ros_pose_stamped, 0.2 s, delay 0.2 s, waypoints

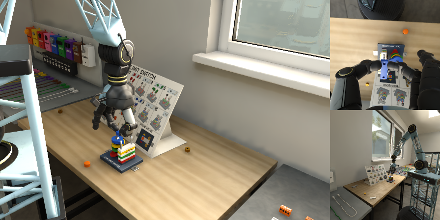R 228 -371 146, 0 1 -100, 92 39 0, 12, tips 0 -20 158, 30 94 176, 0 16 160, -30 95 176. Camera -610 -166 636, 83 -37 -43, -39 -92 3
pose: {position: {x: 0.2280, y: -0.3711, z: 0.1459}, orientation: {x: -0.551, y: -0.834, z: -0.004, w: 0.003}}
gripper: {position: 0.0125}
thumb: {thumb_x: 0.0000, thumb_y: -0.0202, thumb_z: 0.1579}
index: {index_x: 0.0303, index_y: 0.0945, index_z: 0.1764}
middle: {middle_x: 0.0000, middle_y: 0.0155, middle_z: 0.1603}
ring: {ring_x: -0.0303, ring_y: 0.0946, ring_z: 0.1763}

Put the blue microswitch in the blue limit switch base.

pose: {position: {x: 0.2252, y: -0.3734, z: 0.1308}, orientation: {x: -0.550, y: -0.835, z: -0.001, w: 0.001}}
gripper: {position: 0.0000}
thumb: {thumb_x: 0.0000, thumb_y: -0.0169, thumb_z: 0.1561}
index: {index_x: 0.0303, index_y: 0.0944, index_z: 0.1765}
middle: {middle_x: 0.0000, middle_y: 0.0098, middle_z: 0.1577}
ring: {ring_x: -0.0303, ring_y: 0.0946, ring_z: 0.1764}
